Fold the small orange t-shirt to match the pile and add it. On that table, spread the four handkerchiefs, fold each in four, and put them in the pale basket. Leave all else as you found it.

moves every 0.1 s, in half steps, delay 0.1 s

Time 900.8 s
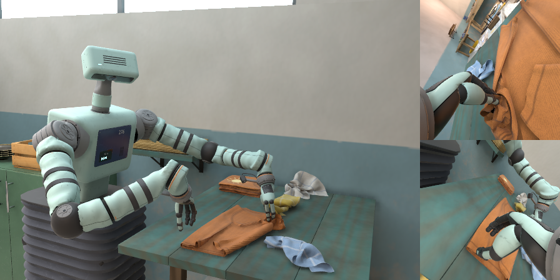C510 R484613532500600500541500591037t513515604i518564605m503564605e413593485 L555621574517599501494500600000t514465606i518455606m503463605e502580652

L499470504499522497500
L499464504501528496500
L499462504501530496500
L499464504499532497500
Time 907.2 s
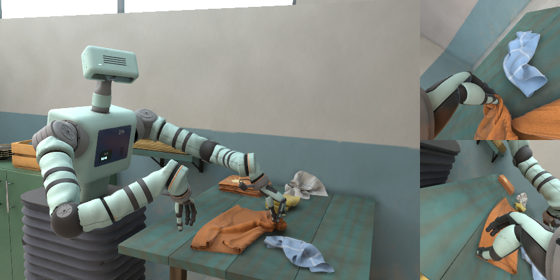C510 R484613532500600500541500591037t513515604i518564605m503564605e413593485 L559618558506600502403505523000t514464605i518455606m503463605e501576630

L515514484495476496500
L508510490497482497500
L503504497
hold
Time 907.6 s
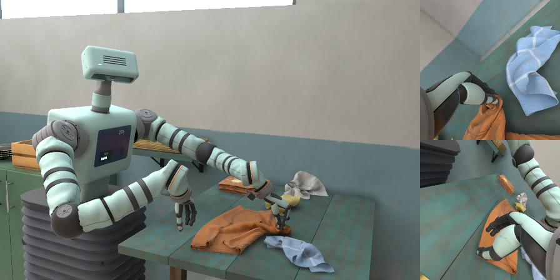C510 R484613532500600500541500591037t513515604i518564605m503564605e413593485 L562621555508600500401508507000t514464605i518455606m503463605e498575622

hold
hold
hold
Lt504463478i496527485m501509493
Lt501483492i499508496m500495499
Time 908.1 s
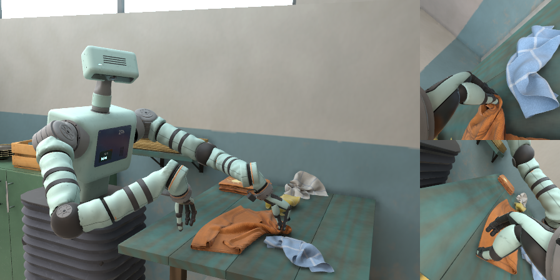C510 R484613532500600500541500591037t513515604i518564605m503564605e413593485 L562621555508600500401508507000t514464605i519455606m503463605e498575622

Lt499510499i499490499m500482501
Lt499520500i499483499m500476501
Lt498525499i498482498m500479500
Lt499517499i499489499
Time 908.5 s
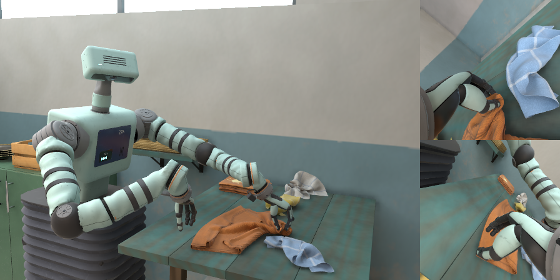C510 R484613532500600500541500591037t513515604i518564605m503564605e413593485 L562621555508600500401508507027t513479605i518440605m503440606e498575622

Lt499506500i500497500m500496500
hold
Lt500499500m500501500
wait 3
L499494502
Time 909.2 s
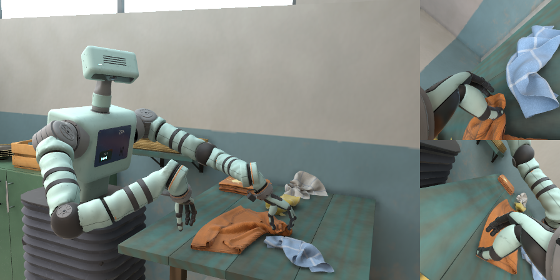C510 R484613532500600500541500591037t513515604i518564605m503564605e413593485 L562621555508600500401508507036t513485604i518436605m503437605e498575622

L500490500
L501486498500502500500
L503480497500504500500
L503474499498504499500
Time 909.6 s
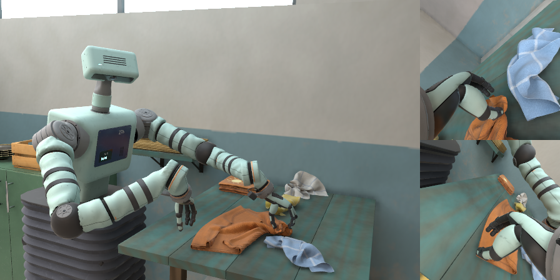C510 R484613532500600500541500591037t513515604i518564605m503564605e413593485 L563619554508600500401508509036t513485604i518436605m503437605e498574621

L502468501498506499500
L501462509499514497500
L502456522499522497500
L504452538500526496500
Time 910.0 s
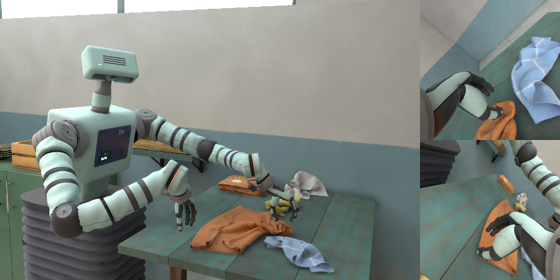C510 R484613532500600500541500591037t513515604i518564605m503564605e413593485 L564611555510600498402510519036t513485604i518436605m503437605e501572627

L506450550500528496500e521486573
L507456554497530497500e518484574
L509466555497530497500
L508474557499528497500
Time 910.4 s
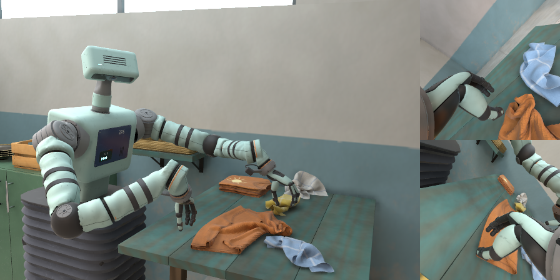C510 R484613532500600500541500591037t513515604i518564605m503564605e413593485 L566603566513599494409514540036t513485604i518437605m503437605e505570644

L507480559498528499500
L508484561498530499500
L509486566498530499500
L509488570498528499500
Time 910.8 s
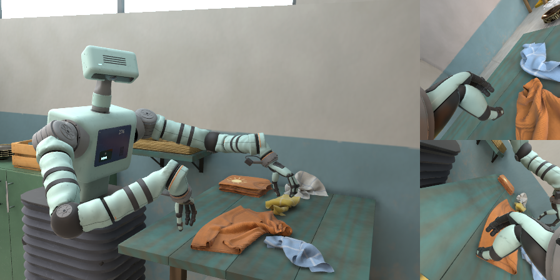C510 R484613532500600500541500591037t513515604i518564605m503564605e413593485 L568599580512599491421515559036t513485604i518437605m503437605e505569660

L508492572498528499500
L507494565498526499500
L506494552498520499500
L505496532500512500500
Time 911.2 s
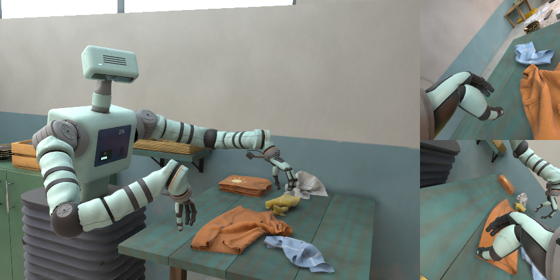C510 R484613532500600500541500591037t513515604i518564605m503564605e413593485 L570598593511599487434517573036t513485604i518436605m503437605e502568671

L499498513500504500500
hold
hold
hold
hold
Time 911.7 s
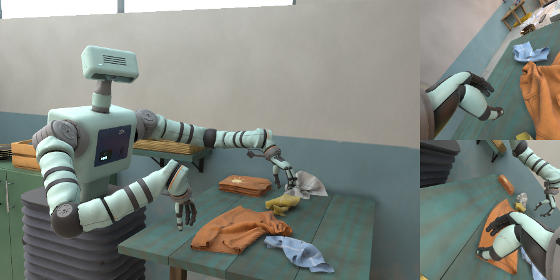C510 R484613532500600500541500591037t513515604i518564605m503564605e413593485 L571598595511599487435517574036t513485604i518437605m503437605e502568672

L498496499
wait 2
R502498501500506500500t500503500i500497500m500498500 L498498495500498500500t500498500i500503500m500503500
R508496501500514500500t500504500m500499500 L499498491502494501500t500496500m500501500
R513496501500522500500t501515497i499491498m500496499 L499498487502490501500t501484497i500510498m500505499
R516498502500530500500t500502500i500499500m500499500 L498498482501488503500t500497500i500503500m500503500
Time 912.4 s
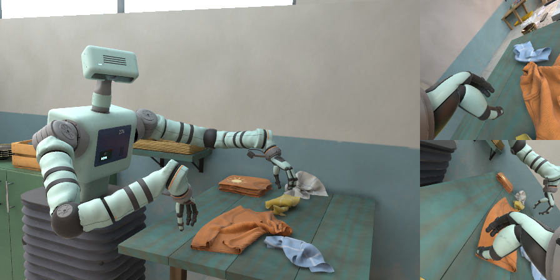C510 R485613532500600500547500588032t513518604i518561605m503563605e413593485 L571599594511599488433516572031t513482604i518439605m503438605e502568670

R518498503501532498500t501510498i500493499m500496499 L498500482501486503500t501491498i500507499m500504499
R518496503501532498500t499494501i500503501m500499501 L498500482501486503500t500505502i500497501m500500501
R518496503500532500500 L496502481503486503500t500505501
R519498501498530499500 L498506482504486501500
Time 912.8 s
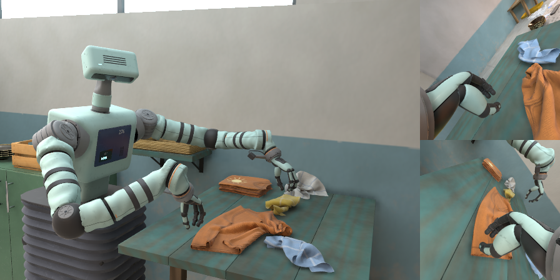C510 R490613533500600500568500574024t513523604i518558605m503560605e414594486 L571599589510599490425514565022t513476604i518443605m503442605e504568666

R519498501501530498500e510510513 L498506482502488501500i500499500
R520496504501532498500e512512513 L496506481501488503500
R519496505500532500500e515506512 L498506482501486503500
R520498504498532499500e515504512 L498508482501486503500
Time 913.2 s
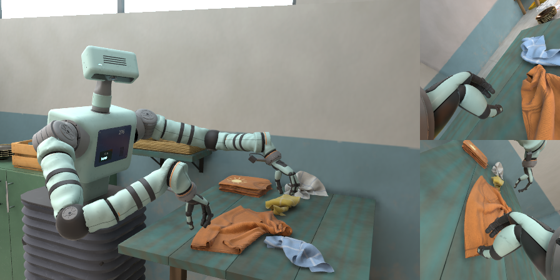C510 R495613533500600500583500555030t512518604i517561605m503561605e416595489 L571602585509599493419511557027t513480604i518441605m503441606e505569661

R520498504498532499500e516504515 L498510482502486501500
R520496504501532498500 L498510484504486501500
R520496504501530498500 L498510484503486503500
R520498504500530500500 L498512482501488503500
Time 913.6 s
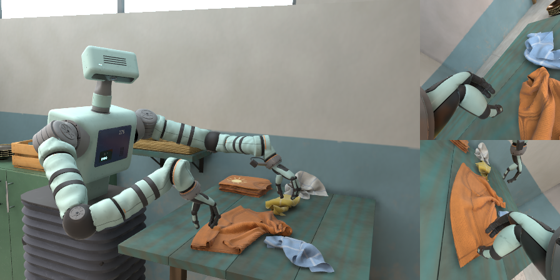C510 R500613534500600500594500533030t512518604i517561605m503561605e419596492 L572605582507600495413509548027t513480604i518441605m503441606e505569655

R520498504500532500500 L498512482501488503500
R522498504498532499500 L498514484502486501500
R523498502498532499500 L498514484502486501500
R522498504501530498500 L498514484501486503500
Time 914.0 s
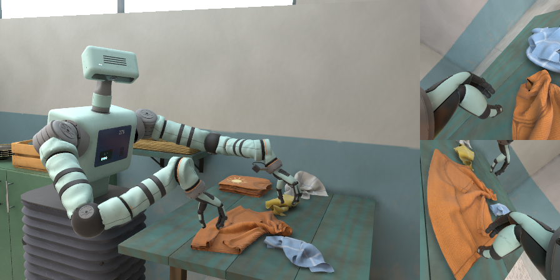C510 R505613534499600500600501509030t512518604i517561605m503561605e425596496 L572608578506600497408507539027t513480604i518441605m503441606e505570649

R522500504501530498500 L498518482503486503500
R524504505498532499500 L499520480503486503500
R528514506498532499500 L497526480501484503500
R529524507498532499500 L496534481501484503500
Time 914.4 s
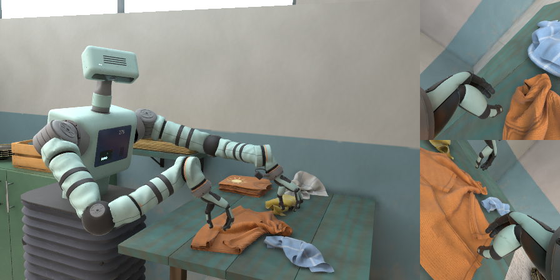C510 R511615535500600500599500484030t512518604i517561605m503561605e430596502 L572614573503600499404503528027t513480604i518441605m503441606e504572641

R524530505500532500500 L498536484500484504500
R518530503501530498500 L499532487500486504500
R510524502499520497500 L497526492501490503500
R501518503498510499500 L496522499
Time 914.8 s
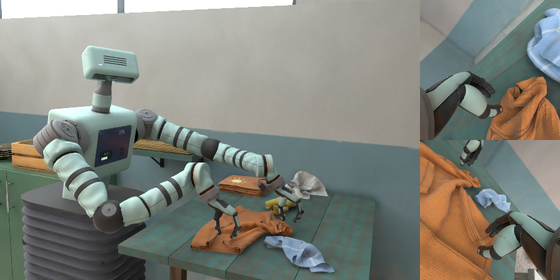C510 R517622536500600500593500462030t512518604i517561605m503561605e433598508 L572622570499600500402499517027t513480604i518441605m503441606e502574633

R497516501 L496518500500498500500
R497514501 L495516502
R498512499 L497514503
R497510501 L497510501
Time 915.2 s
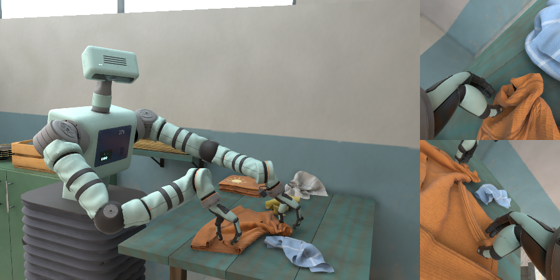C510 R517626536500600500592500460030t512518604i517561605m503561605e432600509 L572627570499600500401499516027t513480604i518441605m503441606e501575631

R497506501 L497506501
R498504499 L496502500
L496502500t500499500
hold
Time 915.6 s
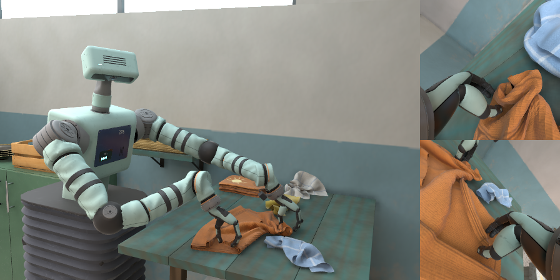C510 R517627536500600500592500460030t512518604i517561605m503561605e432600509 L572628570499600500401499516027t513480604i518441605m503441606e501576631

hold
R496502500t500505500i500495500m500495500 Lt500496500i500505500m500506499
R493502502 L496502500
R493502502i500495500m500495500 L495502502i500505500m500505500
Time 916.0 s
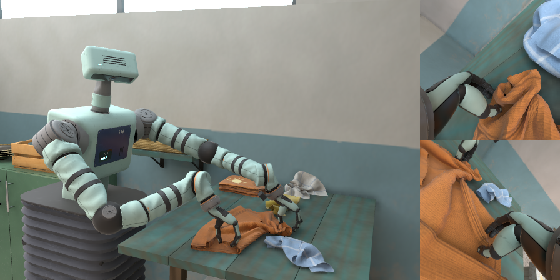C510 R516627536501600500592499460024t512521604i517558605m503557605e432600509 L571628570499600500401499516021t512479604i518445605m503445605e501576631

R495502502t500504500i500494500m500495500 L495502502t501496500i500505500m500504500
R494502504m500495500 L495502502t500496500i500505500m500504500
R494502504t500503500i500494500m500495500 L495502502i500505500m500505500
R493502502t500503500i500494500m500495500 L495502502t500496500i500505500m500505500
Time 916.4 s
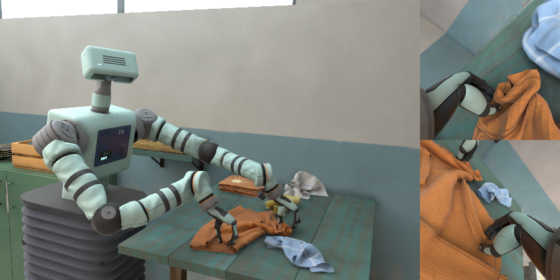C510 R516627537501600500592499460015t513525604i517553606m503552605e431601509 L571628570499600500401499516013t512476604i518451605m503450605e501576632

R493502502t500504500i500494500m500495500 L495502502t500495500i500505500m500505500
R492502503t500504500i500493499m500495500 L495502502i500506500m500505500
Rt500504500i500493499m500495500 Lt501495500i500506499m500505500
R495502502t500504500i500494499m500495500 Lt501495500i500507498m500505500
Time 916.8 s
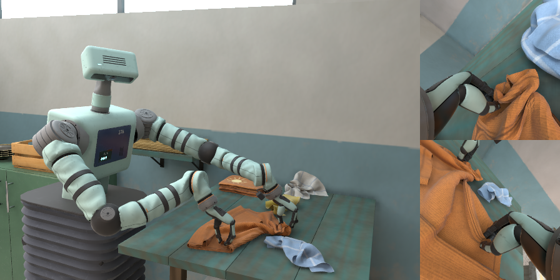C510 R515627537500600500592499460005t512528604i517546605m503546605e431601509 L570628570499600500401499516004t512472605i518457606m503456605e501576632

Rt500505500i500495499m500495500 Lt501494500m500505500
Rt500506500i500495499m500495500 Lt501492498i499504499m500503499
Rt500507500i500495499m500495500 Lt503476490i498514493m501508495
Rt500503499m500499500 Lt505464480i496524487m502513492
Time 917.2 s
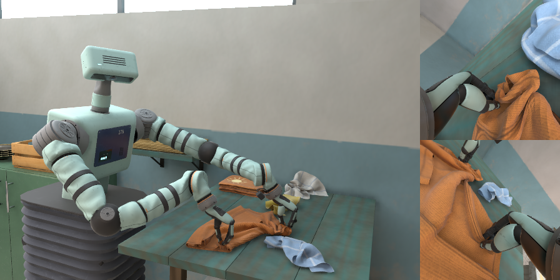C510 R514627537500600500592500460001t512529606i518543606m503542606e430601509 L570628570499600500401499516000t512471605i517459605m503459606e501576632

Rt501513496i499494498m501496498 Lt506460476i497526484m502514491
Rt503528488i498484492m501490495
Rt506540478i497476486m502486492 Li496526484m502515491
Rt507543474i497473484m502485491
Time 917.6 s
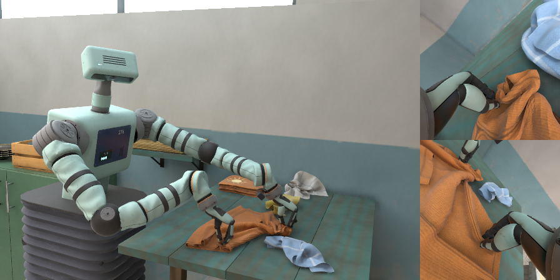C510 R514627537500600500592500460000t512531605i518542605m502539605e430601509 L570628570499600500401499516000t512470605i518459605m503459606e501576632

Rm503488492
Lt506460476
R501498498m502488492 L497500503
R502492494500502500500 L499496504501498498500
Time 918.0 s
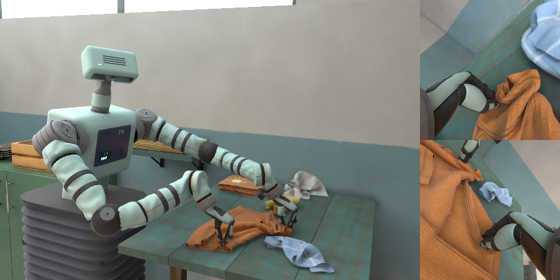C510 R514627537500600500592500460000t513531605i518542605m503539605e431601509 L570628570499600500401499516000t512470605i518460605m504459606e501576633

R504482489500504500500 L500488506500496496500e504492506
R507472483500504500500 L501480509498496493500
R508468480500504500500 L503476510498496493500
R511468478500506500500 L505478508498494493500
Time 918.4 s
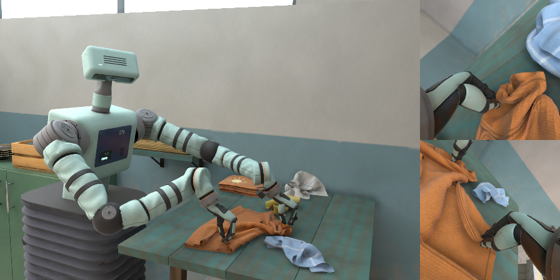C510 R516623533500600500590500457000t512532605i518542606m503539605e432599508 L571625571504600499401504513000t512470605i518460605m504459606e502575636

R511472477500506500500 L504480506500494494500
R513476473499506497500 L503484508500496494500
R513480471499506497500 L506488507500496496500
R516480470499504497500 L508490507500496496500
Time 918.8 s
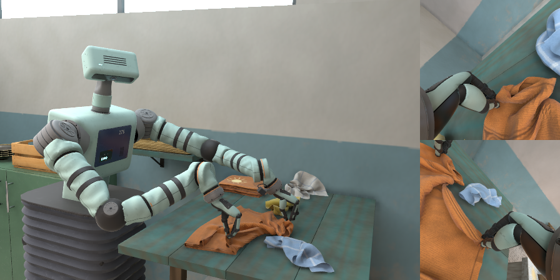C510 R520618528500600500588500453000t512532605i518542606m503539605e434596507 L573622573508600499401508509000t512470605i518459605m504459606e503574636

R517482468499504497500 L506488507500496496500
R518484466499506497500 L506490507500496496500
R519486467499506497500 L506490507500496496500
R521488469497506497500 L506490507500496496500
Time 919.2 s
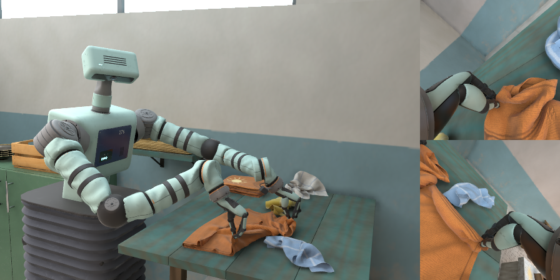C510 R524615520502600499586498450000t512532605i518542606m503539605e436592506 L576620574511599499401511506000t512470605i518460605m504459606e503574637

R521492474497506497500 L508492507500496496500
R522494476499504497500 L506494507500496496500
R524496477497504497500 L506492507501496496500
R526502478498506495500 L506492507501494496500
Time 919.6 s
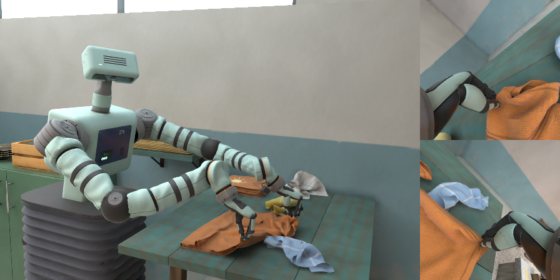C510 R530614514503600497584496446000t512532605i518542606m503539605e439589506 L578619575514599500401514503000t512470605i518460605m504459606e503573636

R528504479498506495500 L507492505
R528506479497506497500 L507494505499496497500
R525506480497504497500 L504494506500496496500
R518508486498504495500 L502494505
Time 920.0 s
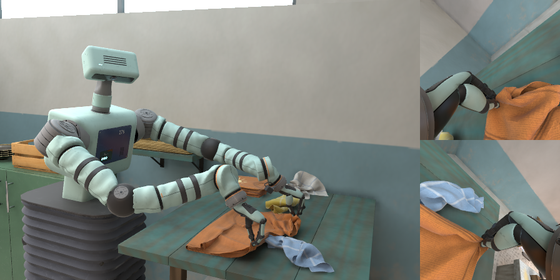C510 R537616509505600495582493443000t512532605i518542606m503539605e443585508 L580619576517599500401517499000t512470605i518460605m504459606e503573635

R512504492 L501496503501498498500
R504500495
hold
R497496501
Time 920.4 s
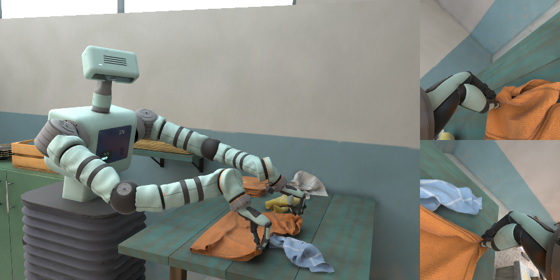C510 R539617508507600495581491442000t512532605i518542606m503539605e443584508 L581619577517598501402517498000t512470605i518460605m504459606e503573635

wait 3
R497496503
hold
hold
R497498501
hold
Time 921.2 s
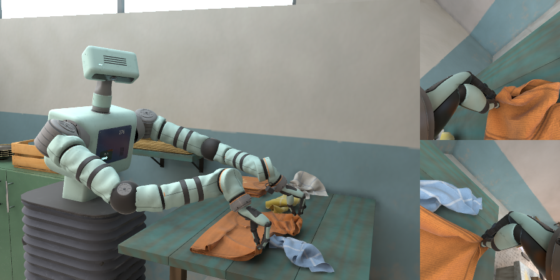C510 R539617508507600495581491442000t512532605i518542606m503539605e444584509 L581619577517598501402517498000t512470605i518460605m504459606e503573635

hold
hold
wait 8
R494496500 L492488505500502500500
R491494501499496497500 L486482508498506499500
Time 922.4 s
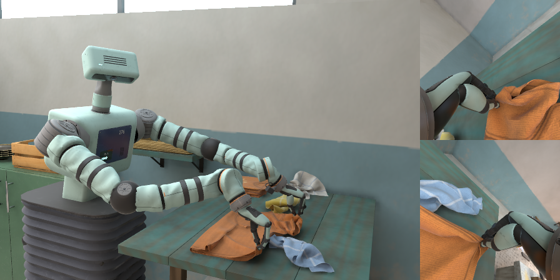C510 R539617508507600495581491442000t512532605i518542606m503539605e443584508 L580618577517599501402517499000t512470605i518460605m504459606e503573636

R487494501497494497500e491500486 L480476512499510497500
R485494501497494497500e488502482 L473470513500512496500
R485492501498492495500 L471472514500512496500
R483494500498492495500 L471476514501512498500
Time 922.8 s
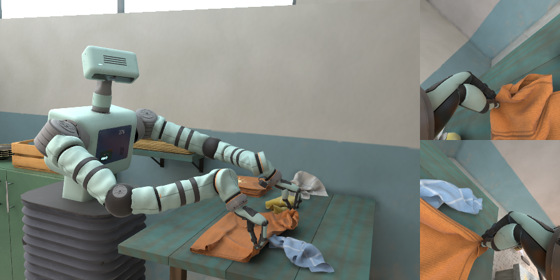C510 R537616508511599493584487447000t512532605i518542606m503539605e440586504 L575613579520598498402520507000t512470605i518460605m504459606e504573646

R480496503496494494500 L469478514499514497500
R479498505496494494500 L467480513500514496500
R478498507497492492500 L466484517500514496500e499496542
R476498506497492492500 L464486516498516495500e498494544
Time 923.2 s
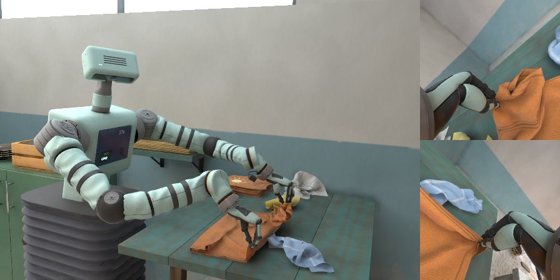C510 R533616509516598491586481452000t512532605i518542606m503539605e435590501 L569609582523597496404524517000t512470605i518460605m504459606e504573657

R476498506497494492500 L464490516498516495500
R476498508497494492500 L464492516500514494500
R476500508495494492500 L464498516498516493500
R476502508495494492500 L464502516497518492500
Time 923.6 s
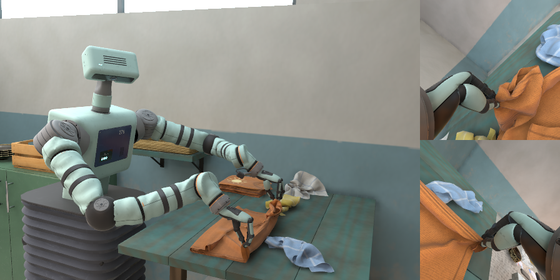C510 R528617510523597489586474457000t512532605i518542606m503539605e429593497 L561608586528596491409529528000t512470605i518460605m504459606e502574667

R476506508495494492500 L466508517497516492500
R477510508495494492500 L466512517497516492500
R480510507497496490500 L466516515495518490500
R483510506497496490500 L469518514495518490500
